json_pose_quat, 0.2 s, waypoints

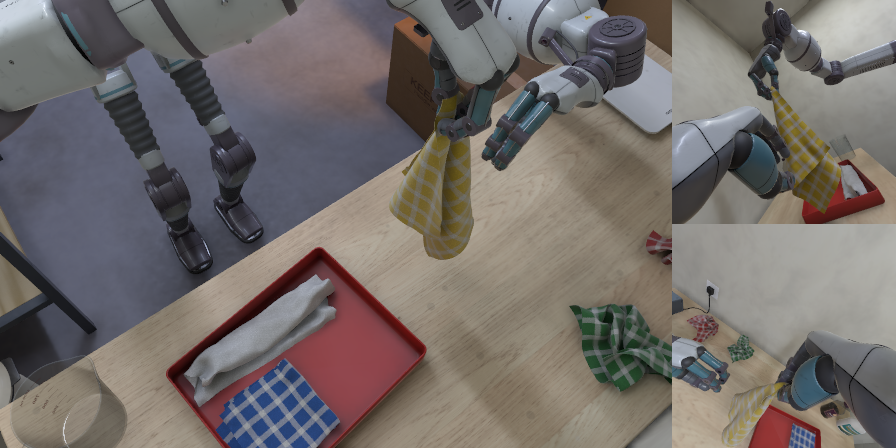R 786 130 1284, 0 0 -100, 100 9 0, 0, tips 19 51 153, 30 62 155, 5 64 154. L 783 263 1101, 8 -78 -62, -18 60 -78, 25, tips 22 -35 153, 30 -81 155, 6 -81 154. Base. Camera 1067 -233 1790, -41 29 -87, 58 81 0
{"right": {"position": [0.786, 0.130, 1.284], "rotation": [0.002, -0.675, -0.738, -0.001], "gripper": 0.000, "thumb": [0.019, 0.051, 0.153], "index": [0.030, 0.062, 0.155], "middle": [0.005, 0.064, 0.154]}, "left": {"position": [0.783, 0.263, 1.101], "rotation": [0.003, 0.101, -0.895, 0.435], "gripper": 0.025, "thumb": [0.022, -0.035, 0.153], "index": [0.030, -0.081, 0.155], "middle": [0.006, -0.081, 0.154]}, "base": [0.000, 0.000, 0.000]}

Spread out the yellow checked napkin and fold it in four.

{"right": {"thumb": [0.026, 0.085, 0.137], "index": [0.028, 0.038, 0.143], "middle": [0.007, 0.052, 0.148]}, "left": {"position": [0.783, 0.272, 1.101], "rotation": [0.058, 0.133, -0.903, 0.405], "thumb": [0.022, -0.036, 0.153], "index": [0.029, -0.081, 0.155]}}
